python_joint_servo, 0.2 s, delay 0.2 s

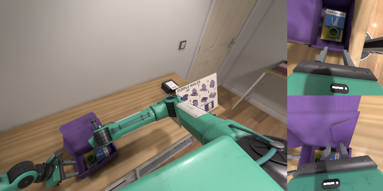R joints 58 13 -95 105 22 -73 74, 507 108 108, 53 28 -80, 45 -89 -2, 32. L joints 61 71 -103 123 69 -37 -25, 393 250 75, 10 -45 -88, -98 -21 -1, 50. Torso joints 805. Base. Head -23 45. Camera 126 -31 749, 65 -28 -70, -39 -92 0
right.servo_j([1.017, 0.227, -1.654, 1.825, 0.387, -1.276, 1.288])
right.gripper.move(0.032)
left.servo_j([1.069, 1.231, -1.802, 2.140, 1.212, -0.640, -0.432])
left.gripper.move(0.050)
torso.move(0.805)
base.move(0.000, 0.000, 0.000)
head.move(-0.400, 0.781)

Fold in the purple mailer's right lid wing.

right.servo_j([1.011, 0.247, -1.652, 1.868, 0.380, -1.297, 1.293])
left.servo_j([1.054, 1.208, -1.811, 2.118, 1.177, -0.644, -0.408])
torso.move(0.803)
base.move(0.000, 0.000, -0.001)
head.move(-0.398, 0.781)
